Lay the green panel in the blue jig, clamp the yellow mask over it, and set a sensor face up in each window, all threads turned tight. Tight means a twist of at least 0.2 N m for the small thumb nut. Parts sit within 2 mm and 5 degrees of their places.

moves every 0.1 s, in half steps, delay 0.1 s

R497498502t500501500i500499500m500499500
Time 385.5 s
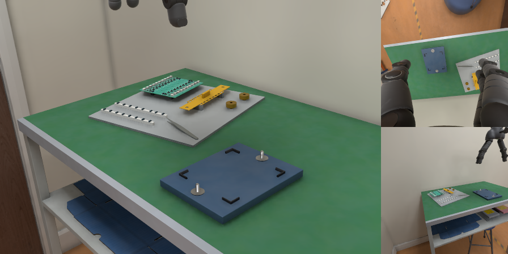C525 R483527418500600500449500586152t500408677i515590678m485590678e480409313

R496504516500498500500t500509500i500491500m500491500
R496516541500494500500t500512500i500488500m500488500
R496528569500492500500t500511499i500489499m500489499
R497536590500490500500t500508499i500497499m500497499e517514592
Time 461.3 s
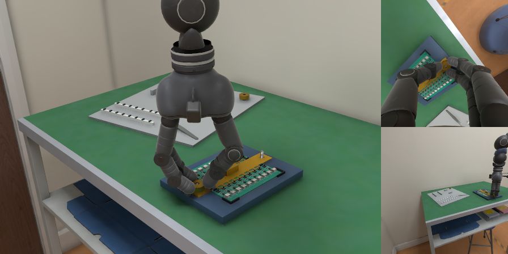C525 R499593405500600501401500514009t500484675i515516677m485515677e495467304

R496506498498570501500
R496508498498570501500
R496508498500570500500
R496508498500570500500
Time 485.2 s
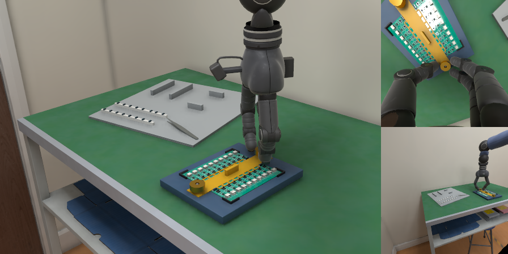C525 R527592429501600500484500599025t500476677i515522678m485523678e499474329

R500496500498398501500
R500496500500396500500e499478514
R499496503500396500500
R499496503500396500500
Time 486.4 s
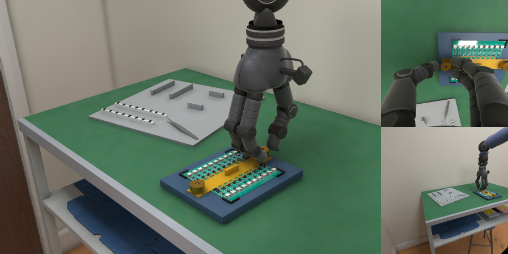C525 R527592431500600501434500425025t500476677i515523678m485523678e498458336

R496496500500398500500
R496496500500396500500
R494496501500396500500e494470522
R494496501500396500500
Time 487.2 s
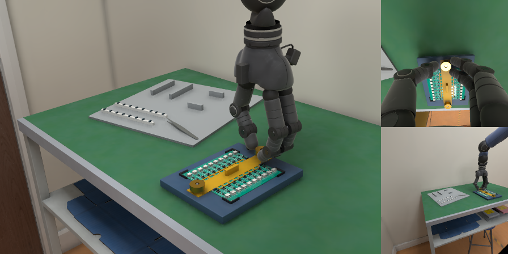C525 R526592430500600500572500430025t500476677i515523678m485523678e495442345

R496496498500424500500
R497496499500464500500
hold
hold
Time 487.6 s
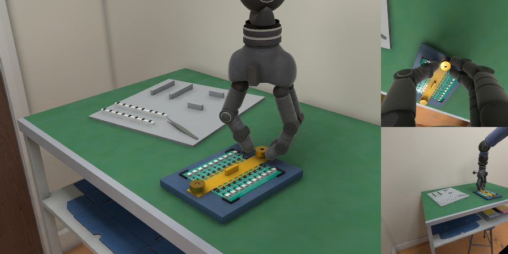C525 R526592430500600500591500460025t500476677i515523678m485523678e494439347

R496498500500502500500t500503499i500499500m500498500
R496498500500504500500t500506499i500495500m500495500e505518493
Rt500506500m500495500e505518493
R498498501500504500500t500505500i500495500m500495500
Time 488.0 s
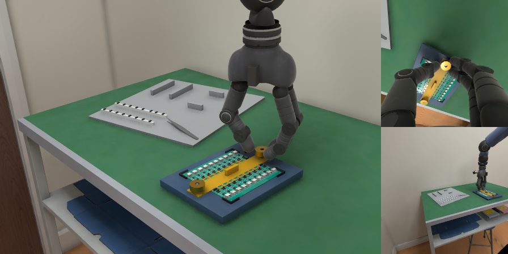C525 R526592430500600500591500458017t500480676i515519678m485519678e494440346

R498496501499506498500t500505500i500501500m500495500
R498496501499514498500t500499500i500501500m500495500
R499496503500546500500t500503499i500497499m500498499
R499498503502582499500t500506498i500494499m500496498
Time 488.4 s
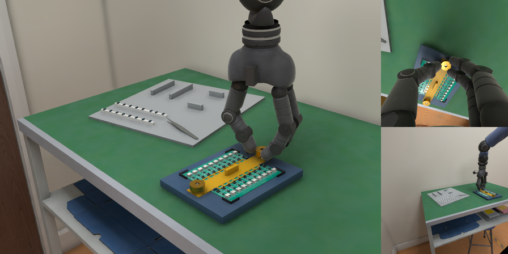C525 R526592430500600500583500445015t500481677i515519678m485517679e495442345

R499498503502602499500t500507497i500494498
R501498502500606500500t500508497m500495498
R501498502500608500500i500495498m500494497e509544488
R501496502500610500500
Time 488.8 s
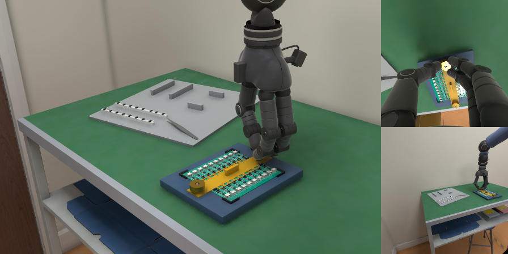C525 R526592431500600500523501403012t500482677i515517678m485517678e497450339

R501498502500608500500m500494498
R500498500500604500500
R500498500499602498500e505534488
R500498500499604498500
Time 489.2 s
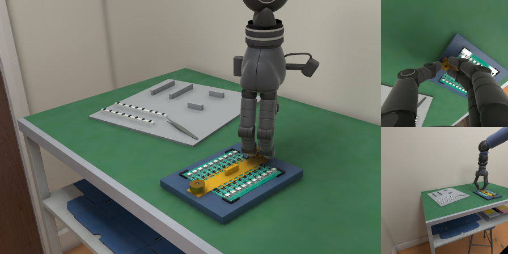C525 R527592430500600501449501414012t500483676i515517677m485517678e498458335

R499496498500604500500
R499498498500602500500e503532489
R499498498500602500500
R499498498500604500500
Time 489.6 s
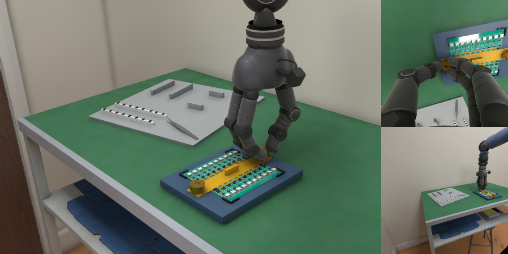C525 R527592430500600501407501462012t500483676i515517677m485517678e498462333

R498498497500604500500
R496498498500602500500e501528495
R496498498499602498500
R495496499499604498500
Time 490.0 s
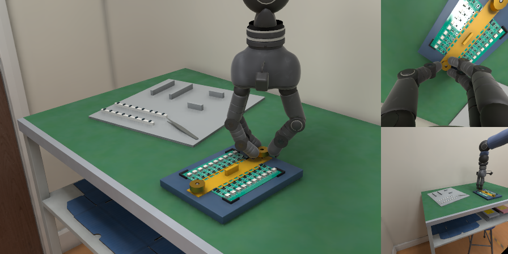C525 R527592429500600501406500535012t500483676i515517678m485517678e499468330

R495498499500604500500
R495498499500604500500
R496498500500604500500
R494498501500602500500e500524500
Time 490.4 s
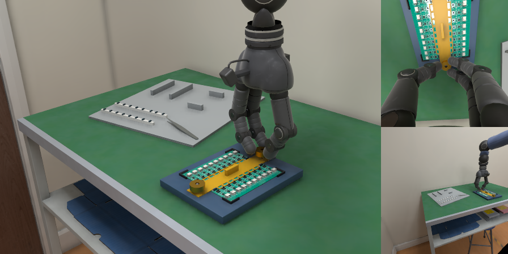C525 R527592429501600500455500590012t500483676i515517677m485517678e499475329

R494498501502602499500
R494498501502600499500
R494498501500600500500e499524498
R495498503500600500500
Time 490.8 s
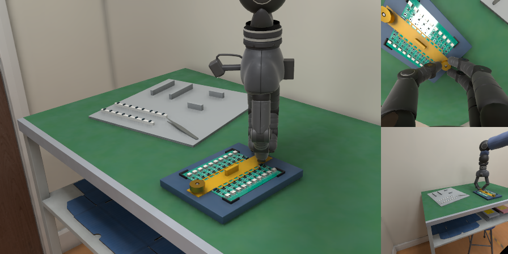C525 R526592429501600500527499596012t500483676i515517677m485517678e499479327

R495498503500598500500
R496496505500598500500e499522505
R496498505500598500500
R496498505500586500500
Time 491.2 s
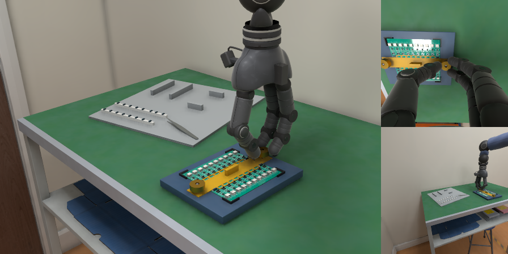C525 R526592429500600500588500548011t500483677i515516677m485517678e498484327

R497500502500548500500
hold
R497498502
R497498502499500498500
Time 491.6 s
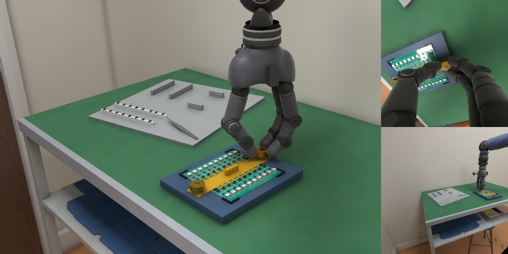C525 R526592429500600500596500528011t500483676i515516677m485517678e498486327

hold
hold
Rt500505499i500498500m500496499e501488502
R497498502500496500500t500501500i500499500m500499500
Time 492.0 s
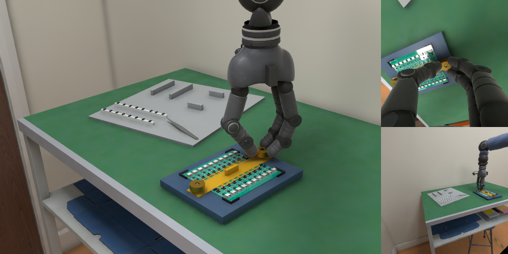C525 R526592429500600499596500527011t500483676i515516677m485517678e498486328

R498498501500494500500t500499500i500501500m500501500e501482506
R498500501500488500500t500497500i500502500m500503500e500478504
R497498499500456500500t500496500i500504500m500504500
R498498497500420500500t500496500i500505500m500504500
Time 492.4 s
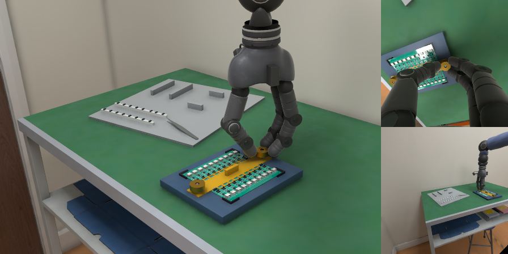C525 R526592430500600499594500534016t500480677i515518678m485519678e499481328

R501494497500402500500i500503500m500503500e501480502
R501496497500402500500i500501500
R500496500500400500500
R500496500500398500500i500501501e503478505
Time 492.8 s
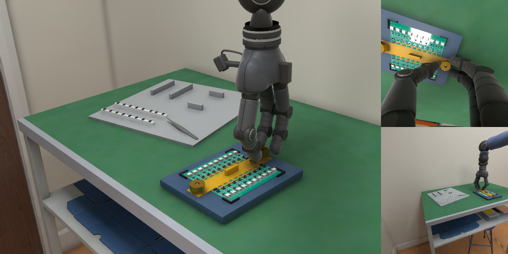C525 R526592429501600500551500586023t500477677i515521678m485522678e499477328

R502496499500398500500
R502494499500398500500
R499500498498396501500t500499500e501480509
R501496502500396500500
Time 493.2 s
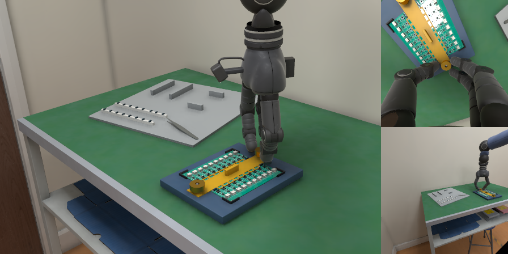C525 R527592429501600500479500598023t500477677i515523679m485522678e499472329

R501496502500398500500e499474514
R499496503500398500500
R499496503499396498500
R499496503500398500500e498474517
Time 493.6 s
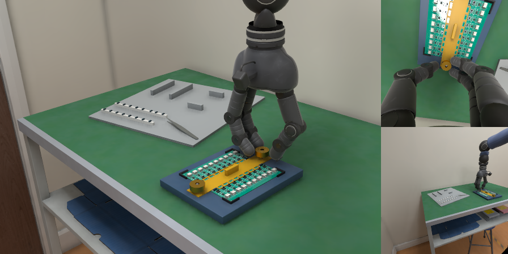C525 R527592429501600501418500558024t500476677i515523679m485522678e499466331

R499496503500404500500
R499496503500410500500e500494512
R498496504500410500500
R498498504500404500500
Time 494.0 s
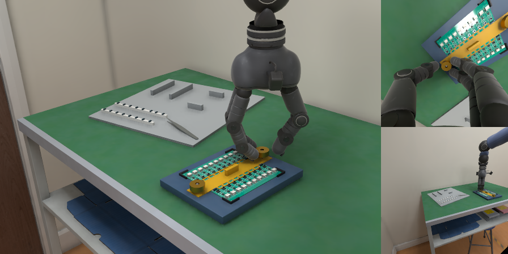C525 R528592430500600501401500484024t500476677i515523679m485522678e498461334

R496496505500398500500
R495496503499396498500e496468521
R495496503500396500500
R494496501500396500500
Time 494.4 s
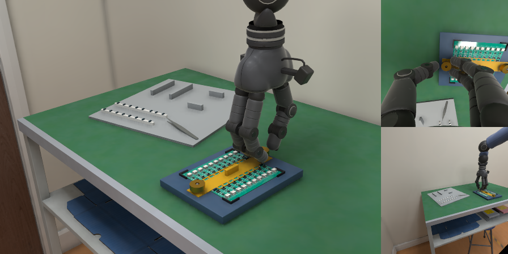C525 R527592430500600501431501428024t500476677i515523679m485522678e498456336

R496496500500394500500e494468522
R494496501500392500500
R494496501500392500500
R493498500500392500500
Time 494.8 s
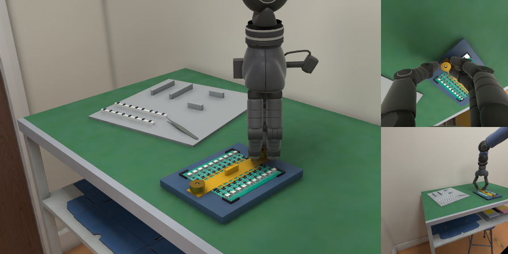C525 R527592431500600500500500400024t500476677i515523679m485522678e496448341

R497496499500392500500e491466528
R496496498500392500500
R496494498500392500500
R495496496500402500500
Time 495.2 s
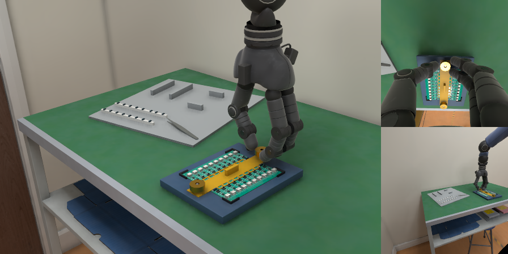C525 R526592430500600500571500429024t500476677i515523679m485522678e494441346

R497496499500440500500
R496498500500478500500
hold
hold
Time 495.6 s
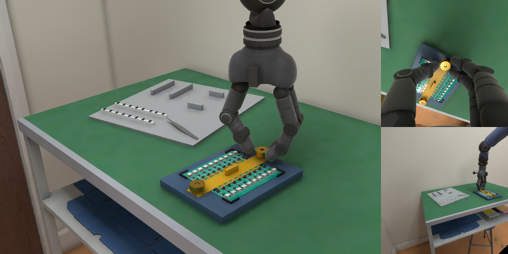C525 R526592430500600500592500460024t500476677i515523679m485522678e493436349

R498496504
R494494506e504514500
Re505516497
hold
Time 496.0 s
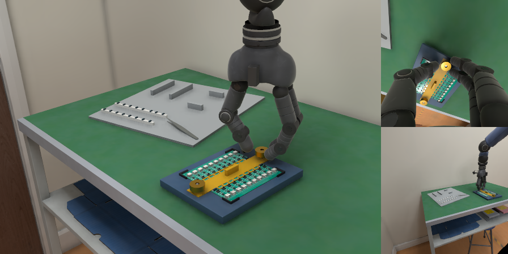C525 R525592431500600500591500460024t500476677i515523679m485522678e493437348

hold
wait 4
Rt500506500i500494500m500494500e503514498
R498498501500502500500
R498498501500504500500t500506500i500494500m500494500e506520494
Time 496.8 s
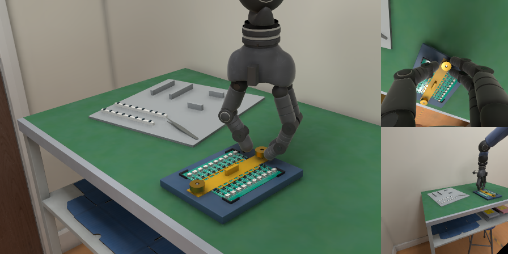C525 R525592431500600500591500459019t500479677i515520679m485520679e494438347

Rt500506499i500494499m500500499
R496498500500504500500t500503499i500497499
R497496502500514500500t500503498i500497498m500495498
R497496502500548500500t500505498i500495498m500492498
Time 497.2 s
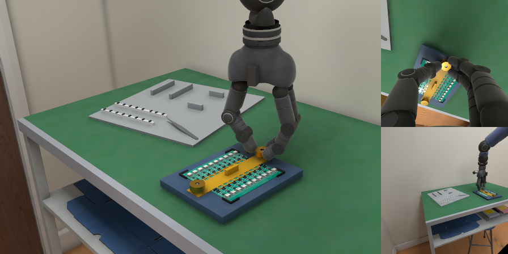C525 R526592431500600500590500457013t500482677i515517679m485520678e494439347

R499496503500582500500
R499498503499602498500t500505498i500494498m500491498
R499498503499608498500t500506498i500493498
R499498503500608500500m500491497e508540479
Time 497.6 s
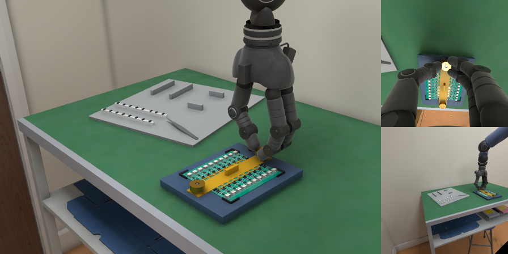C525 R526592431500600500559500419012t500483676i515516678m485519678e496445343

R499498503502608499500t500506498
R499498503500610500500
R498498501500610500500i500493497
R498498501500608500500e506542487
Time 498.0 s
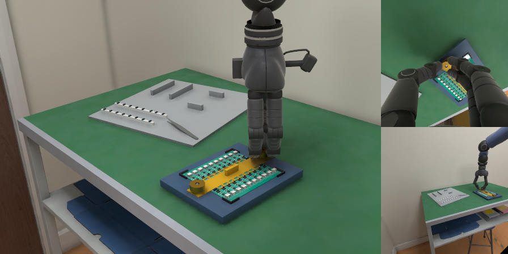C525 R527592431500600501485501401011t500484676i515516678m485518678e497453338

R498498501500606500500
R497498502500604500500
R497498502500604500500e503536494
R497498502500604500500
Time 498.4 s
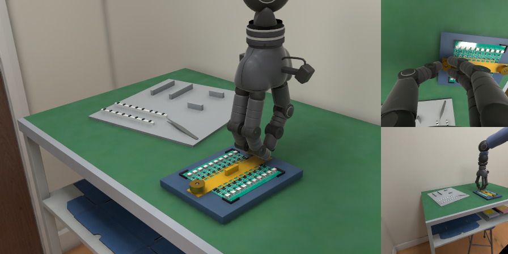C525 R527592430500600501421500439011t500483676i515516678m485517678e498460334

R497498502502604499500
R497498502502604499500t500507497i500494498m500494498e502534492
R496498500500604500500
R497498502500604500500
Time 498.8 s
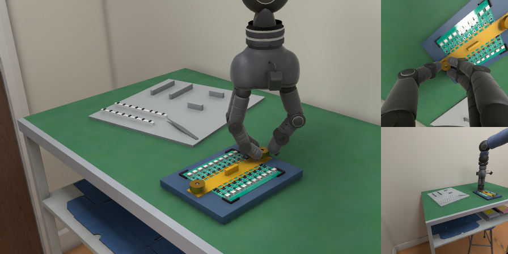C525 R527592430501600501402501518011t500483676i515515678m485517678e499467331

R497498502500604500500
R495498503500604500500e502528496
R495498503500604500500
R495498503500604500500
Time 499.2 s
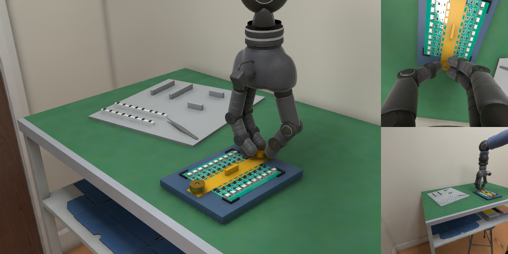C525 R527592429501600500432500574011t500482676i515515678m485516678e499472330

R494498501502604499500
R495498503502604499500e501524497
R494498501500604500500
R493498504500602500500
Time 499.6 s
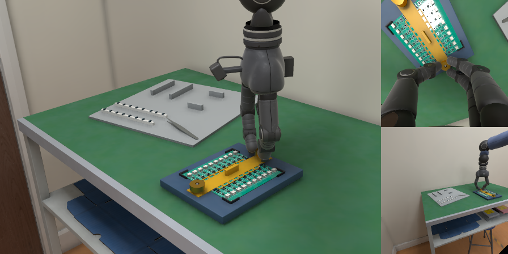C525 R526592429501600500500500600011t500482676i515514678m485516678e499477328

R493498504500602500500
R493498504500600500500e499526503
R493498504502600499500e500520500
R494498506502602499500
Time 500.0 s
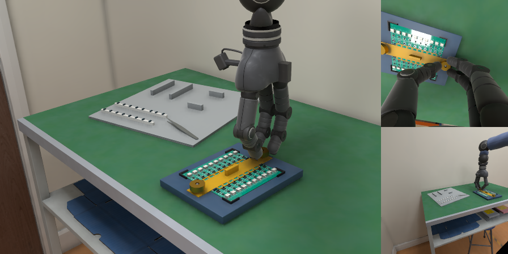C525 R526592429500600500573500568011t500482676i515514678m485516678e498482328

R495498503500578500500
R495498503500538500500
hold
hold
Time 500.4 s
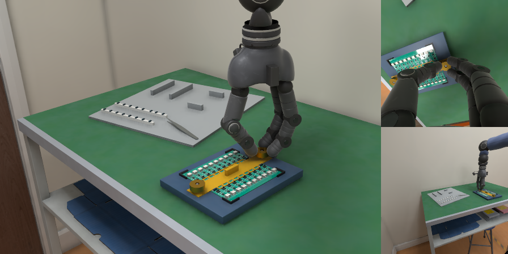C525 R526592430500600500595500530011t500483676i515515678m485517678e498485327

R497496499500500500500
hold
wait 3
R497498502t500504499i500497499m500497499e500498504
R496498505500498500500t500501500i500499500m500499500e502490511
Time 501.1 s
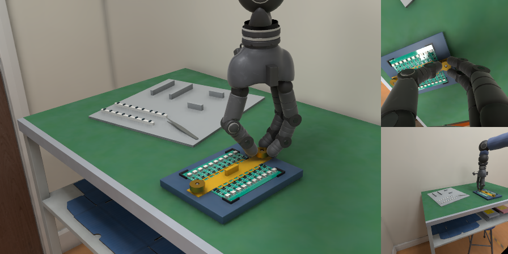C525 R526592429500600500595500530011t500483676i515515678m485517678e498485327

R496498505500496500500t500499500i500501500m500501500e502482511
R497498502500488500500t500497500i500503500m500503500e501484506
R497498499500456500500t500496500i500504500m500504500
R499498498500420500500t500496500i500504500m500504500e503484505
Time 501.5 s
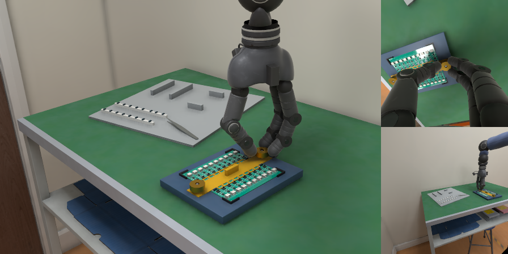C525 R525592430500600500590500543017t500480676i515518678m485520678e499481328

R499498498500402500500i500503500m500504500
R499498498500398500500i500503500m500502500e501478506
R501496497500398500500t500499500m500500499
R502494499500398500500t500499500m500499500
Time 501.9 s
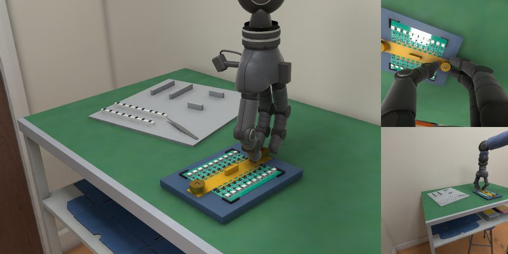C525 R526592429500600500548500588022t500477676i515521678m485523678e499477328

R501500497500398500500t500499500e500480507
R503494501500396500500
R500496500500396500500
R501496502500398500500e500478512
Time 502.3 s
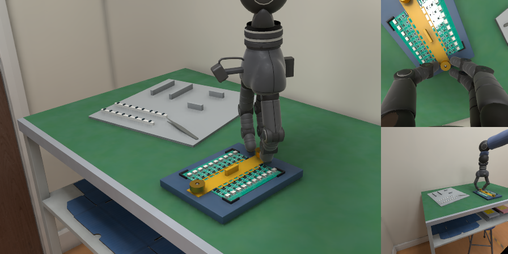C525 R527592429500600500475500597023t500477677i515522678m485522678e499471330

R500498500499398498500
R499496503499398498500
R498496504500396500500e498476517
R500496504500400500500
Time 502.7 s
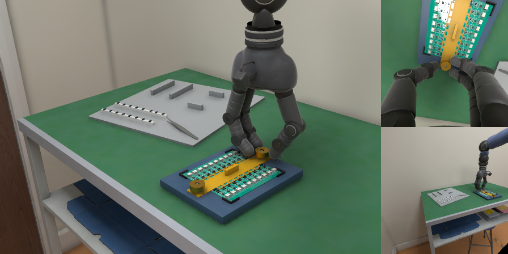C525 R527592429501600500417501555023t500476677i515522678m485522678e499466331

R500494504500404500500e499486510
R499496503500410500500
R497498502500408500500
R496496505500404500500
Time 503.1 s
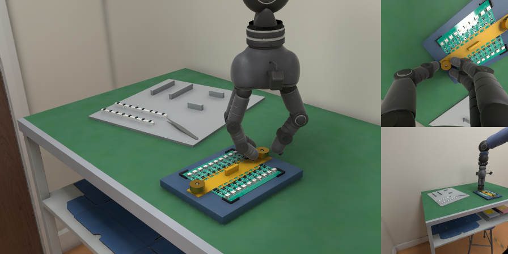C525 R528592430500600501401500490023t500476677i515522678m485522678e498461333

R495496503499398498500
R496496505500396500500e497472518
R495496503500398500500
R496496500500396500500
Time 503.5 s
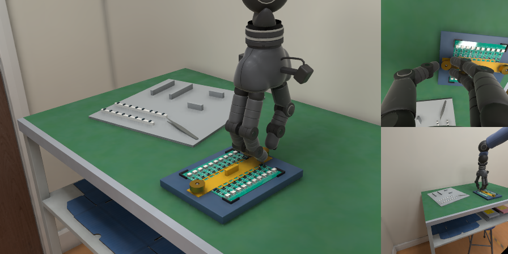C525 R527592431500600501433501426023t500476677i515522678m485522678e498456337

R494496501500394500500e494466525
R494498501500392500500
R494496501500392500500
R495496499500392500500
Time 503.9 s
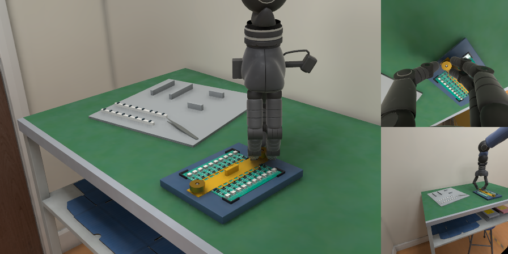C525 R526592431500600500513500401023t500476677i515522678m485522678e496446342

R495494499500394500500e491466528
R495496496500394500500
R495496499500392500500
R496498498500404500500
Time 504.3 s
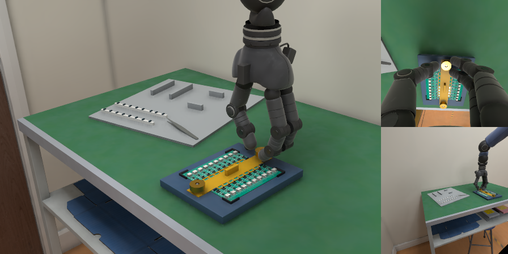C525 R526592431500600500579500438023t500476677i515522678m485522678e494438347

R497496499500444500500
hold
R497496499500498500500
hold
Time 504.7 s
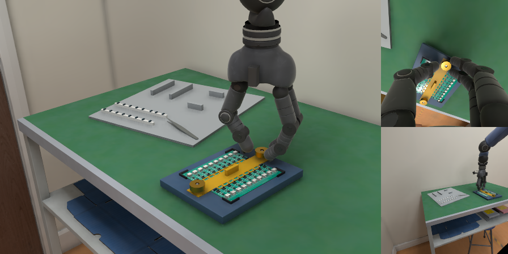C525 R525592430500600500592500460023t500476677i515522678m485522678e493436349

hold
R498496501499502498500t500505500i500495500m500495500
Re504516495
R497496502500504500500t500505500i500495500m500495500
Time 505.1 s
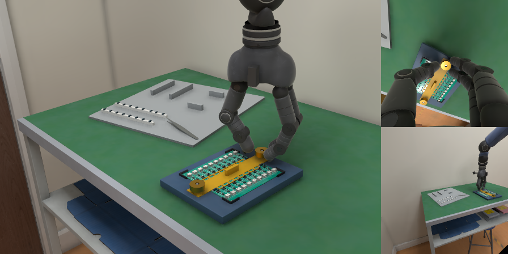C525 R526592430500600500591500460019t500479677i515520678m485520678e493436349

R497498499t500505500i500495500m500494500
R498498501500504500500t500505500i500499500m500499500
R497498502500514500500t500501499i500498499m500498499
R497498502500548500500t500504498i500496498m500496498
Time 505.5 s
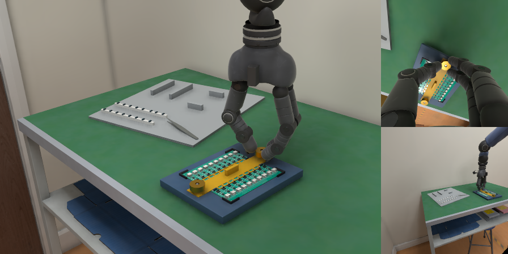C525 R526592430500600500590500457013t500483677i515518679m485518679e493437348

R499498503500582500500t500506497i500494497m500493497
R499498503500600500500t500507497i500493498m500492497
R499498503499606498500i500494498e511542480
R499498503499608498500
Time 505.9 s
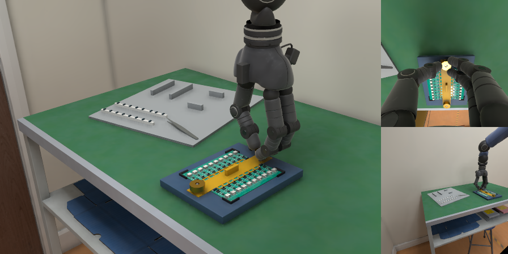C525 R526592431499600500551501414011t500483676i515516678m485517678e495443344

R499498503500608500500
R501498502502608499500e508544479
R500498500502608499500
R500498500500606500500
